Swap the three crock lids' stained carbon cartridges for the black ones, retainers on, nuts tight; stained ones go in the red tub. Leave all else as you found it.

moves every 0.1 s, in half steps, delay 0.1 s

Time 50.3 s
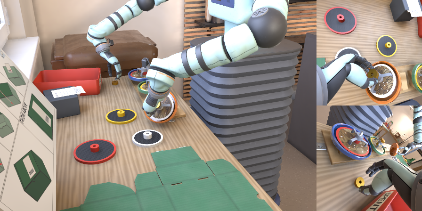C524 R447614592499600500566501425037t512515604i520565605m505564605e484540644 L496604489523549584556423530022t513479604i520444605m505445605e564532439

R529438504499532498500 L508466527470508516500
R551440506500534500500e524452576 L510470533470508516500
R572446510498534501500e531448578 L511472541470508516500
R586456508497532499500 L512474549470508516500
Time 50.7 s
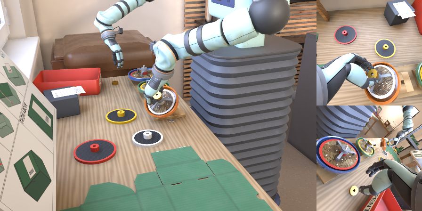C524 R453601593499600501545501410037t512515604i520565605m505564605e488530660 L497598494519570568567440544022t513479604i520444605m505445605e563524437

R591470509499532498500 L514478555468508516500
R587482510499532498500 L513484557467508514500
R576498508499532498500 L513490557469508514500
R557512504499532498500 L513496557468508512500
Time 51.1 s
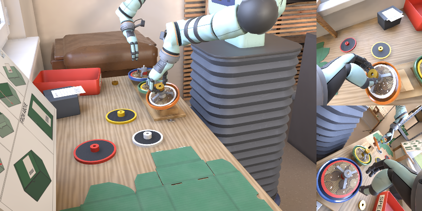C524 R472594595499600501520501402037t512515604i520565605m505564605e497520675 L499594505513587547576461552022t513479604i520444605m505445605e556526440

R535524502499532498500 L512500555468510512500
R518534502499532498500 L512500549468510512500
R509542501500532500500 L512502543466510511500
R504542500498528501500t500505500i500495500m500496500 L508502533467510510500
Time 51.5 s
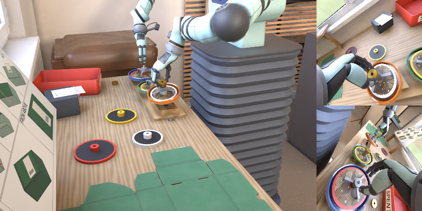C524 R481600595500600500495500400037t512515604i520565605m505564605e501521679 L501595517507597523583482553022t513479604i520444605m505445605e542532450

R502532499498518501500m500495500 L508502521471508509500
R502518499501510502500t500505500i500495500 L506500511479512508500
R502506499t500504500i500495500m500495500 L503500503491524503500
Rt500504500i500495500m500495500 L504498499498536501500e508478480
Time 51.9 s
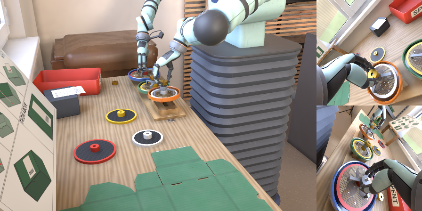C524 R481607596500600499481499402030t512518605i520561605m505561605e504527679 L502596521501600503587498550022t513479604i520444605m505445605e534537460

Rt500504500i500495500m500495500 L503496497500552500500
Rt500505500i500495500m500495500 L501496497500566500500e520450461
Rt501500500i500499500m500495500 L502496499502580499500
Rt501508498i499496499m500497499 L502494499502588499500e523428459
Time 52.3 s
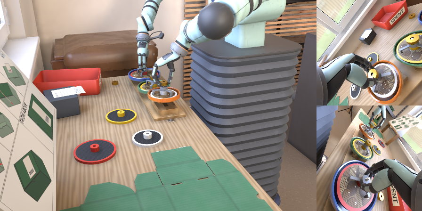C524 R481608595500600500480500402022t512521605i520556606m505556605e504528679 L502597521500600500598500519022t513479604i520444605m505445605e536530454

Rt502519494i499491497m500493497 L504494499503592501500e514424474
Rt503528489i498487495m500490494 L502494499503594501500
L502494499502596499500
Rt502527490i498485495m499488495 L502494499502596499500e451402540
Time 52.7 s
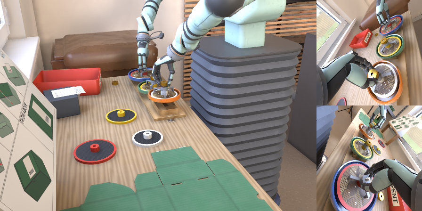C524 R481608595500600500480500402018t513523604i520555605m506554605e504528679 L503597521500600500584500445022t513479604i520444605m505445605e539514447

L500494500503596501500
L497492499500592500500
L497492499500584500500
Re499502498 L499492498499576498500e450462585
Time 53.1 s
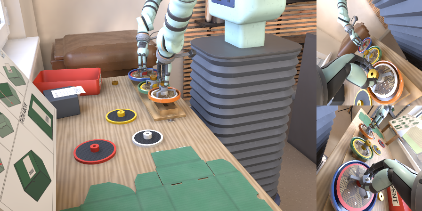C524 R481608595500600500480500402017t512524604i521554605m505554605e504528679 L503597522500600501533501406022t513479604i520444605m505445605e526494461

Rt503521492i497489496m500490496 L503494497499562498500e464484565
Rt502519494i498490497m500491497 L503496497500548500500
L502496499500532500500
Rt502519494 L502494499498520501500
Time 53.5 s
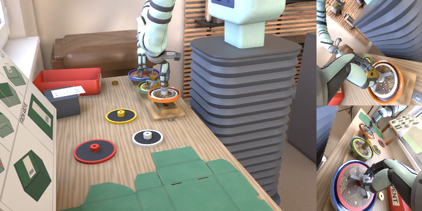C524 R481608596500600500480500402018t512524604i520554605m505554605e504528679 L503597521500600501477501403022t513479604i520444605m505445605e518489475

Le498502505
hold
hold
L502496499500500500500
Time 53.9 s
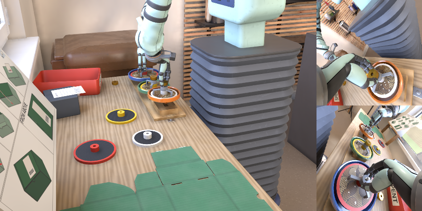C524 R481607596500600500480500402018t512524604i521554605m505554605e504528679 L502597521500600500468500405022t513479604i520444605m505445605e517489477

hold
L502496499
hold
L504496499
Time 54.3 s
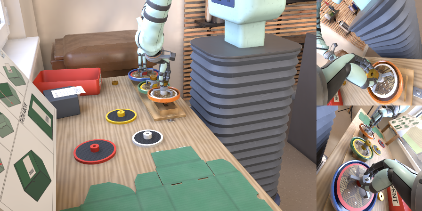C524 R481608596500600500480500402018t512524604i521554605m505554605e504528679 L502597521500600500468500405022t513479604i520444605m505445605e517489477

L505496496
hold
hold
hold
